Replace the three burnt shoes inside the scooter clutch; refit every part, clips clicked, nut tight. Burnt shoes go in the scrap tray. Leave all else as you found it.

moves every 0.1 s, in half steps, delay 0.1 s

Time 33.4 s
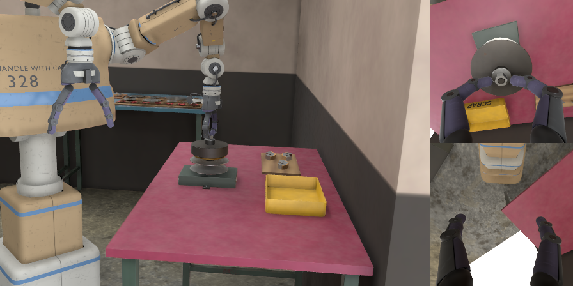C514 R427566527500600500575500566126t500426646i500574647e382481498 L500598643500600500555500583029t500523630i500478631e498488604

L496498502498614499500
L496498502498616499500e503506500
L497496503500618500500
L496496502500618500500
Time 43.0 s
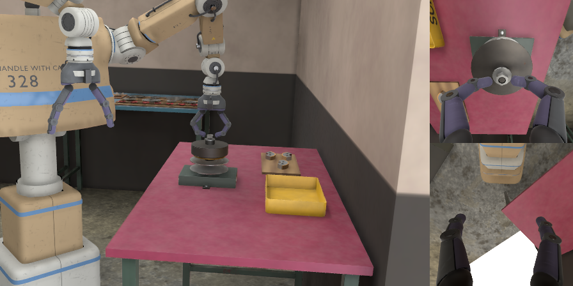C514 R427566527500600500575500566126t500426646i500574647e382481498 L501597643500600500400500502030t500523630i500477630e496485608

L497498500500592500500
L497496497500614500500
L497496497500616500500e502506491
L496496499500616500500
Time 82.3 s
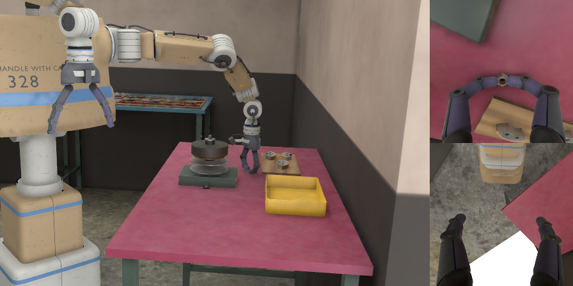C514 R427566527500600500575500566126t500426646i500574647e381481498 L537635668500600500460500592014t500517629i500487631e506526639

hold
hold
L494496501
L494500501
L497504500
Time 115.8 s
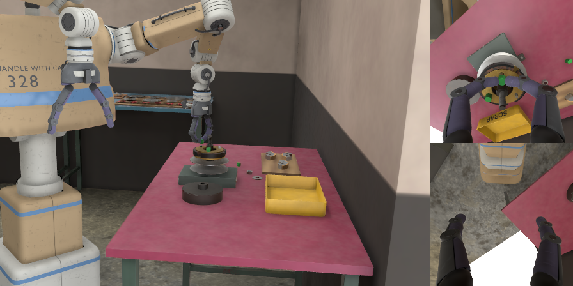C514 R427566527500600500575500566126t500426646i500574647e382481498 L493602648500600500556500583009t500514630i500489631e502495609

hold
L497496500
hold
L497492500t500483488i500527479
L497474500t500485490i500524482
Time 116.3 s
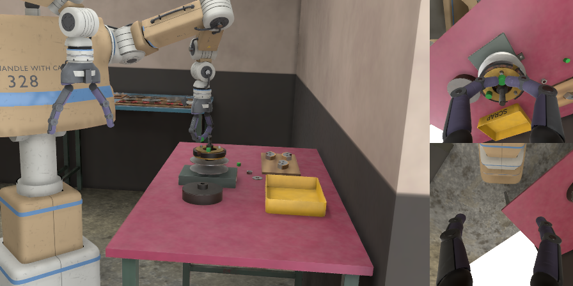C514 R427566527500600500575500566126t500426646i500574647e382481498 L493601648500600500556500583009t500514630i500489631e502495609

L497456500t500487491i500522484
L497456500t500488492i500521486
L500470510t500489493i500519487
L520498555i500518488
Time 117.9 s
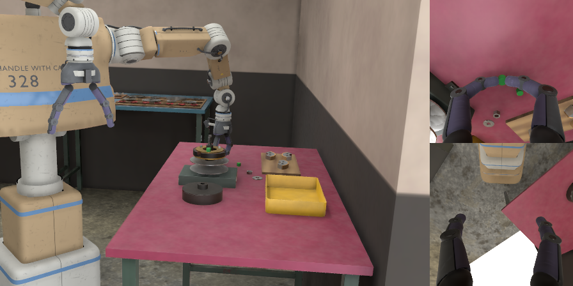C514 R427566527500600500575500566126t500426646i500574647e381481498 L512632693500600499556501583009t500514630i500489631e499520657

L499516502
L498506499
L497500500
hold
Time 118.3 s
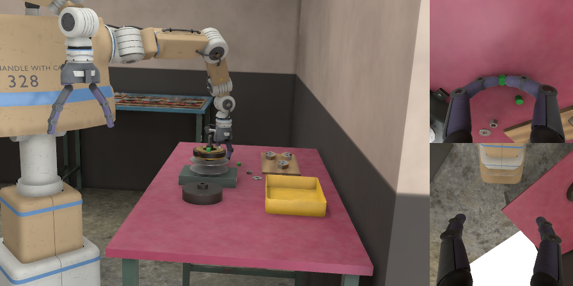C514 R427566527500600500575500566126t500426646i500574647e381481498 L512635693500600500556500583009t500514630i500489631e498521658

hold
hold
L496502499
L496506499
L497508500
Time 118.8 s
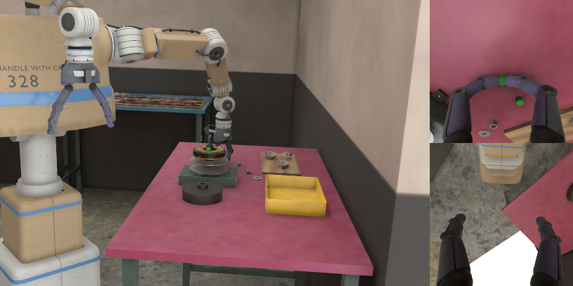C514 R427566527500600500575500566126t500426646i500574647e381481498 L512635693500600500556500583009t500514630i500489631e498522659

L497496500
Lt500491495i500516490
hold
L498496499
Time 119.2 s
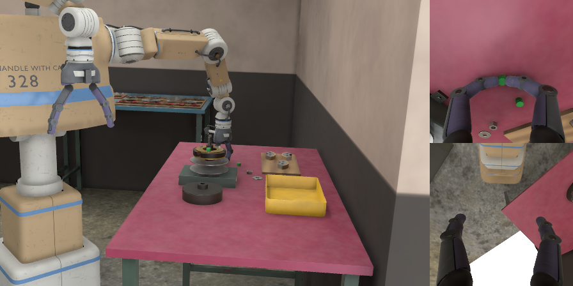C514 R427566527500600500575500566126t500426646i500574647e382481498 L512635693500600500556500583009t500514630i500489630e498522659

hold
hold
Lt500493496i500513493
L498496499t500498499i500505498
Lt500501500i500499500
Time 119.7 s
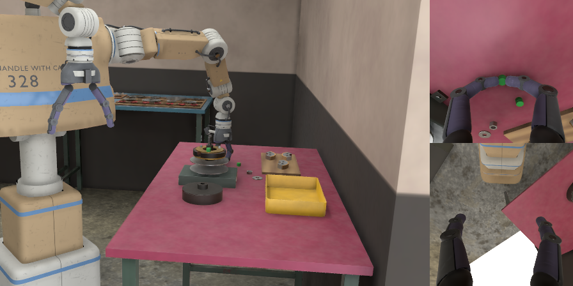C514 R427566527500600500575500566126t500426646i500574647e381481498 L512635693500600500556500583009t500514630i500489631e498522659

Lt500503500i500497500
Lt500505500i500495500
Lt500510501i500489499
Lt500506500i500491500
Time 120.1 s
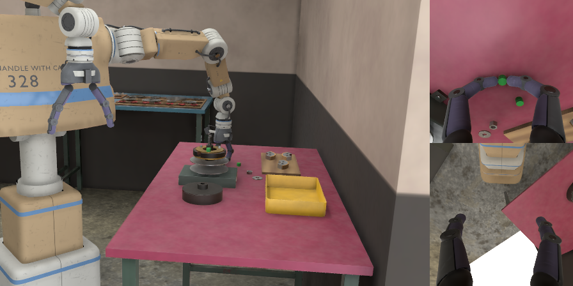C514 R427566527500600500575500566126t500426646i500574647e381481498 L512635693500600500556500583018t500519630i500485631e498522658

Lt500502500i500495500
hold
hold
Lt500499500
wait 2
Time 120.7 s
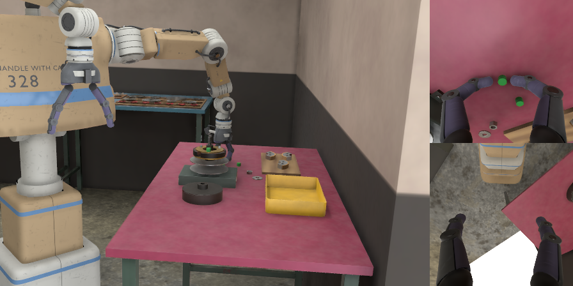C514 R427566527500600500575500566126t500426646i500574647e381481498 L512635693500600500556500583028t500522630i500478631e498522658

L496472499
L495446496500502500500
L491420477500512500500
L488404454500524500500
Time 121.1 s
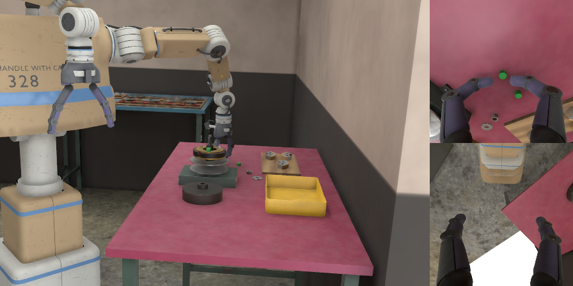C514 R427566527500600500575500566126t500426646i500574647e381481498 L511624690500600500561500579028t500522630i500478631e501517652

L483398429500536500500
L477400409499546502500
L473410395499554502500
L472420386499560502500
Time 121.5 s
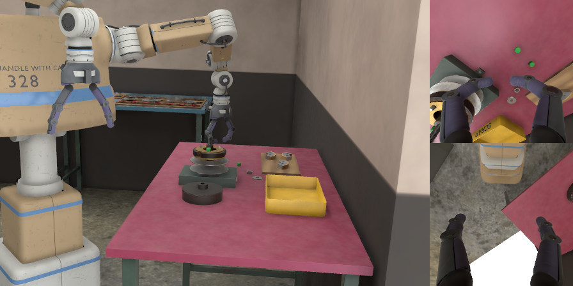C514 R427566527500600500575500566126t500426646i500574647e382481498 L508604670501600501584499555028t500522630i500478631e506504629

L471430378499564502500
L468442375497564503500
L467460372497566503500e462468379
L468478378499564502500
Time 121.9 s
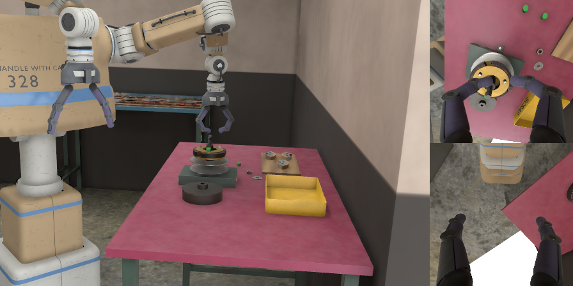C514 R427566527500600500575500566126t500426646i500574647e382481498 L503594648501600501598499518028t500522630i500478631e500496602

L474510406499548502500
L482536446499528502500
L491546477497514503500
L497544495
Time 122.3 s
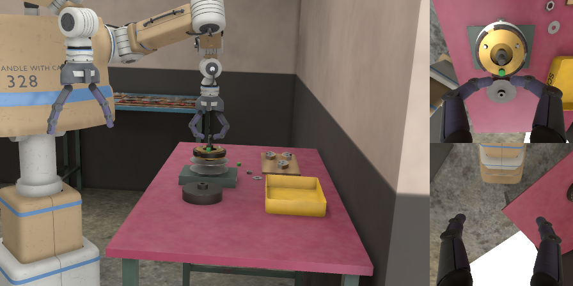C514 R427566527500600500575500566126t500426646i500574647e382481498 L500600634500600500600500493028t500522630i500478631e497500590

L497538500
L496534499t500495500i500505500
L496518499
Li500505500
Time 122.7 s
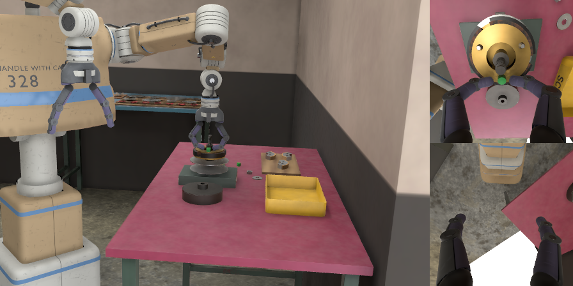C514 R427566527500600500575500566126t500426646i500574647e382481498 L500607634499600500600501493020t500518630i500482631e499506590

L496498502t500497500i500505500
Li500505500
Lt500497500i500505500
L497496500t500502500i500505500
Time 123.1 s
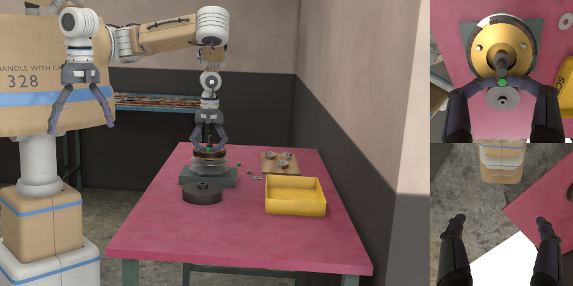C514 R427566527500600500575500566126t500426646i500574647e382481498 L499607634499600500600501493013t500516631i500487631e500506591

Lt500501500i500501500
Lt500493495i500511493
Lt500485491i500521485
Lt500481487i500527478
Lt500482488
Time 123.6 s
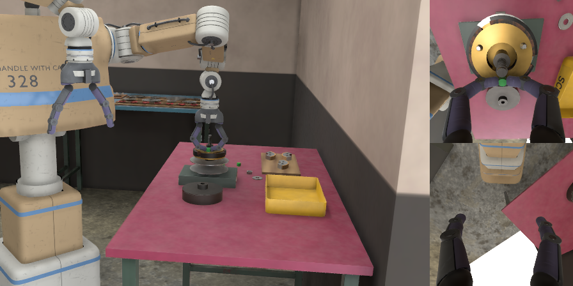C514 R427566527500600500575500566126t500426646i500574647e382481498 L499607634499600500600501493010t500515629i500489630e500506591

Lt500481488i500528478
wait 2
L497490500
L497482500
L497476500
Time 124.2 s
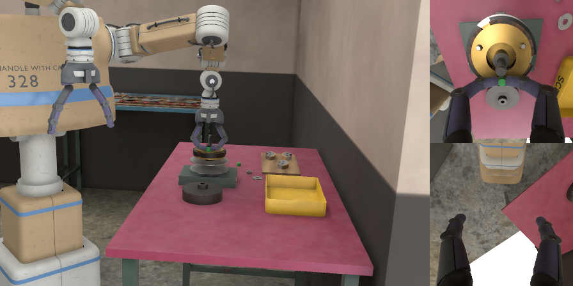C514 R427566527500600500575500566126t500426646i500574647e382481498 L499605634500600500600500493009t500514629i500488631e499505591

L497478500
L497478500
L497480500
L497486500
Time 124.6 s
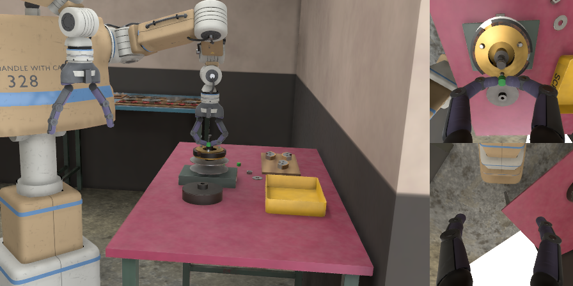C514 R427566527500600500575500566126t500426646i500574647e382481498 L500602634500600500600500493009t500514629i500488631e498502590

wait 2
L497496500
L497492500t500483489i500527480
L497474500t500485491i500524483
L496454502t500487492i500522485
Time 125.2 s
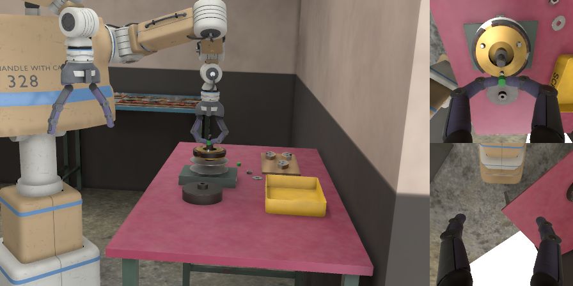C514 R427566527500600500575500566126t500426646i500574647e382481498 L500601634499600500600501493009t500514630i500488631e497500590

L496442502t500488493i500520486
L499444507t500489493i500519487
L514466537t500489494i500518488
L530492574t500490494e529498568
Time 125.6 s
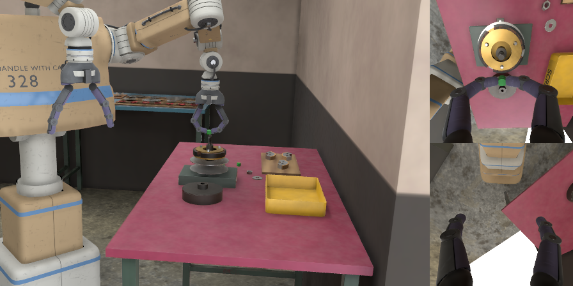C514 R427566527500600500575500566126t500426646i500574647e382481498 L500590635500600500600500492009t500514630i500489631e495493592

L536520592i500517489e541516588
L536536594
L534546588
L531554582
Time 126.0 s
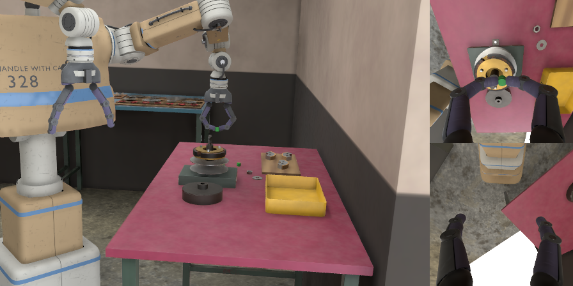C514 R427566527500600500575500566126t500426646i500574647e382481498 L509597656499600499600501493009t500514630i500489631e503498611

L529564578t500491495
L529572575
L526578566
L524584559
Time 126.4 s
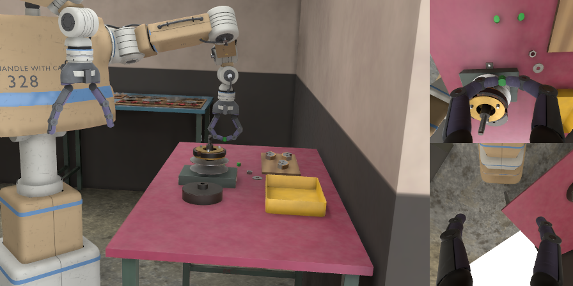C514 R427566527500600500575500566126t500426646i500574647e381481498 L514610670498600499600501492009t500514630i500489631e507510629

L519590546
L512592533
L506570518
L502548510
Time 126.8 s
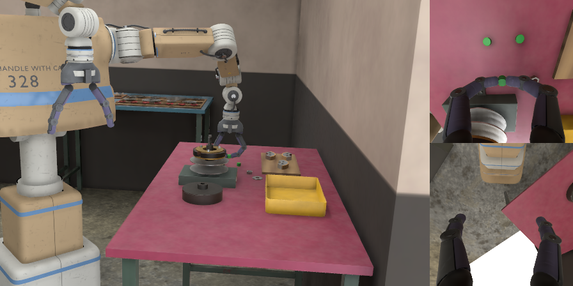C514 R427566527500600500575500566126t500426646i500574647e381481498 L518629679499600499600501493009t500514630i500489631e505522641

L499526502
L497516497
L498506499
L497500500501500498500
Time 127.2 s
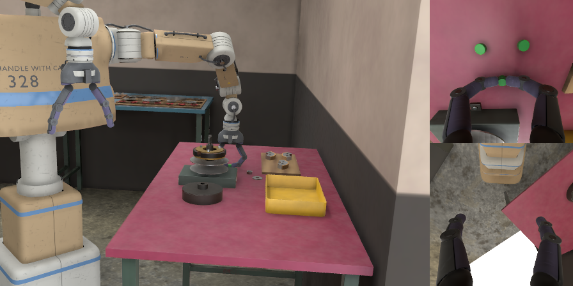C514 R427566527500600500575500566126t500426646i500574647e381481498 L519635680499600500600501493009t500514630i500489631e505525643

hold
hold
hold
hold
hold
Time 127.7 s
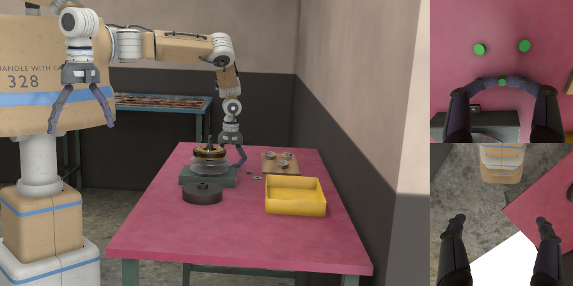C514 R427566527500600500575500566126t500426646i500574647e381481498 L519635679500600500600500493009t500514630i500489631e505525643

hold
L497496497
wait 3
L497498500
L497502500
L497506500
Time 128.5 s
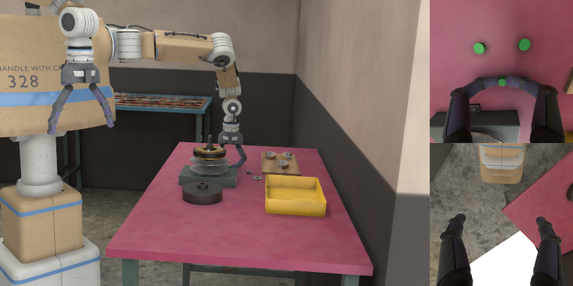C514 R427566527500600500575500566126t500426646i500574647e381481498 L519635679500600500600500493009t500514630i500489631e505525643

L497508500
L497496500i500516491
hold
hold
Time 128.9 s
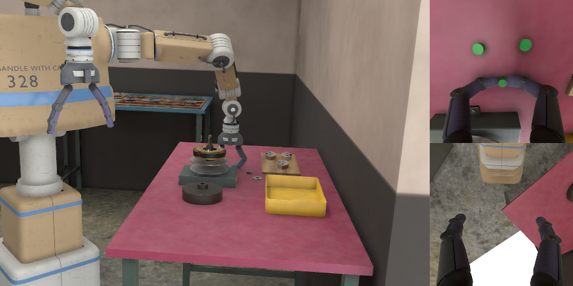C514 R427566527500600500575500566126t500426646i500574647e382481498 L519636679500600500600500493010t500515630i500489631e505526643

hold
hold
hold
Lt500493496i500512492
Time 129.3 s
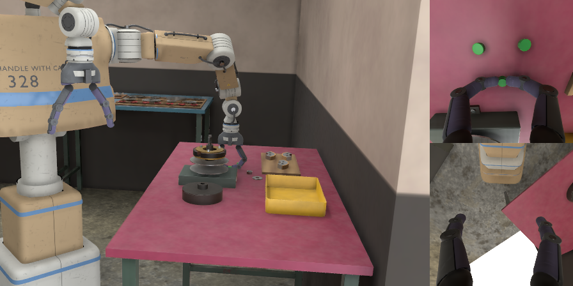C514 R427566527500600500575500566126t500426646i500574647e381481498 L519636679500600500600500493010t500515630i500489631e505525643

Lt500498499i500505498
Lt500501500i500499500
Lt500503500i500497500
Lt500505500i500495500
